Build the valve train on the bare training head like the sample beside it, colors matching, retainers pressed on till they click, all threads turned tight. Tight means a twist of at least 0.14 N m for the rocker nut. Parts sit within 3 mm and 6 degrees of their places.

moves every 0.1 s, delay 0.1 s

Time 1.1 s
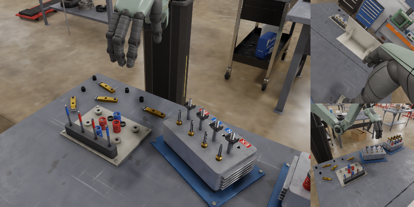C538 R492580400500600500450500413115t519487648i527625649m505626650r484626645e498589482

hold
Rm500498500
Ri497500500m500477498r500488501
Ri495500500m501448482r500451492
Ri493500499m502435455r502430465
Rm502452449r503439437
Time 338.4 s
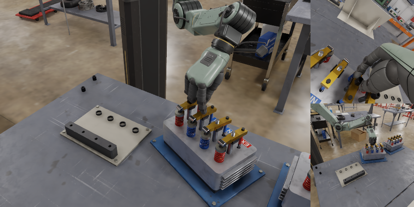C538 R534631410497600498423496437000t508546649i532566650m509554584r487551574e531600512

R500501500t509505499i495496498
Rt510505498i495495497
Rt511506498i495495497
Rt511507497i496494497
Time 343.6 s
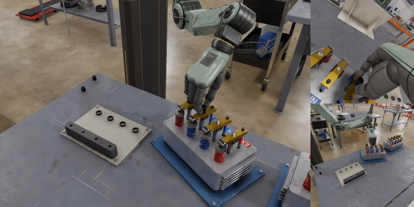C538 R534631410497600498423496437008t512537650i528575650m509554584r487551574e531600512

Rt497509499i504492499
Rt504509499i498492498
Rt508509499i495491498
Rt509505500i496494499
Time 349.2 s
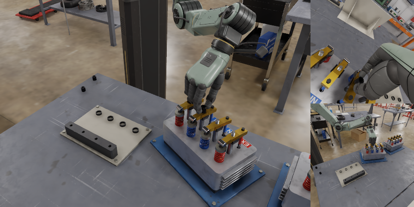C538 R534631410497600498423496437009t520537649i521575650m509554584r487551574e531600512

Rt486506500i513495500
Rt488508500i512493500
Rt495509500i505492500
Rt503509499i499492498
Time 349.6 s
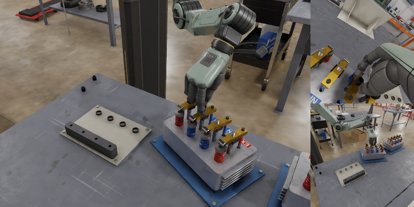C538 R534631410497600498423496437001t505542650i535570650m509554584r487551574e531600512

Rt508510499i495491498
Rt509506499i495494498
hold
Rt508504499i496495498
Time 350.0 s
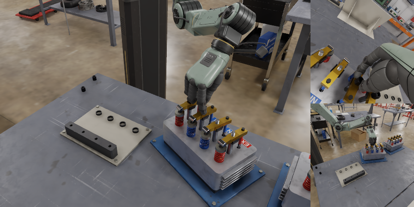C538 R534631410497600498423496437000t508546649i532566650m509554584r487551574e531600512

Rt508505499i496495498
Rt509505498i495496497
Rt510506498i495495497
Rt511507497i495495497
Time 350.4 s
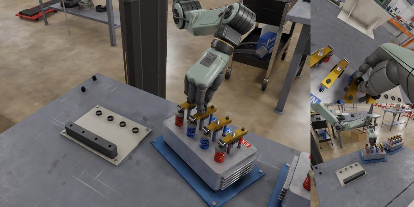C538 R534631410497600498423496437000t511543649i528569649m509554584r487551574e531600512

Rt511508498i496494498
hold
Rt506501500i498501500
Rt504498500i499504500
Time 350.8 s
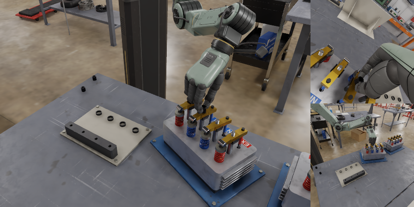C538 R534631410497600498423497437004t518540650i522571650m509554584r487551574e531600512

Rt503496499i499505500
Rt499497499i501504500
Rt492500500i506501500
Rt486504500i511497500
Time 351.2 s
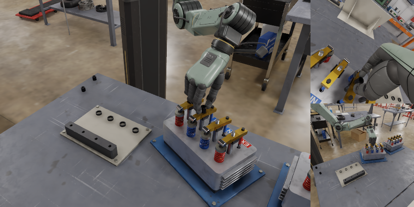C538 R534631410497600498423496437010t520536649i522576650m509554584r487551574e531600512

Rt486508500i513493500
Rt491508500i508492500
Rt500509500i502492499
Rt506510499i496491498
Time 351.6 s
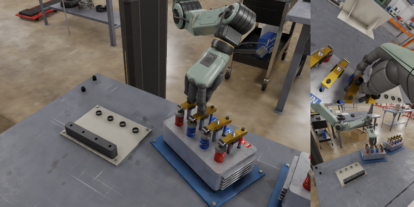C538 R534631410497600498423496437000t504543650i535569650m509554584r487551574e531600512

Rt509510499i495491498
Rt509505500i496495499
Rt508504499i496495498
Rt509504499i496496498
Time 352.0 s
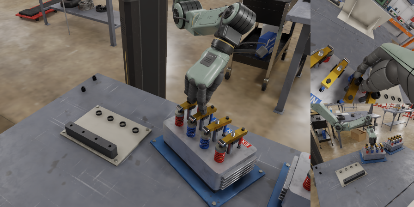C538 R534631410497600498423496437000t508546650i532566650m509554584r487551574e531600512

Rt509505498i495496497
Rt510506498i495496497
Rt511507497i495495497
Ri495494498
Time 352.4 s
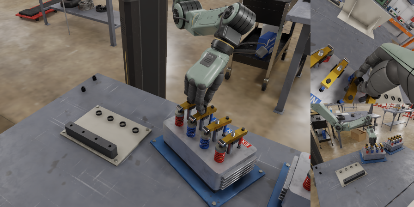C538 R534632410497600498423497437001t512542649i527570649m509554584r487551574e531600512

Rt510509498
hold
Rt505499500i499502500
Rt503496500i499505500
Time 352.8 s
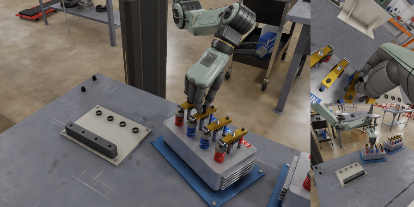C538 R534631410497600498423497437004t518540650i522571650m509554584r487551574e531600512

Rt501496499
Rt495499499i504503499
Rt489502500i510499500
Rt486507500i513495500
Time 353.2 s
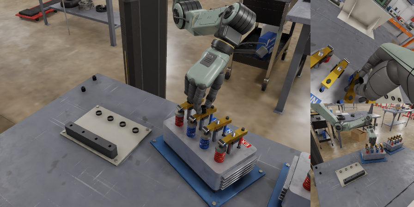C538 R534631410497600498423496437009t517536649i523575649m509554584r487551574e531600512

Rt489508500i510493500
Rt496509499i504492499
Rt504509499i498491498
Rt508509499i495491498
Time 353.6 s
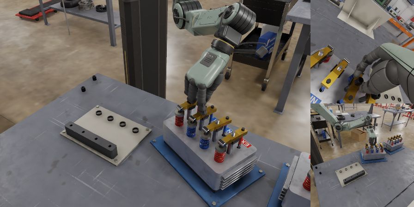C538 R534631410497600498423496437000t505545649i535568649m509554584r487551574e531600512

Rt509505500i496494499
Ri496495499
Rt508505499i496496498
Rt509505499i496496498
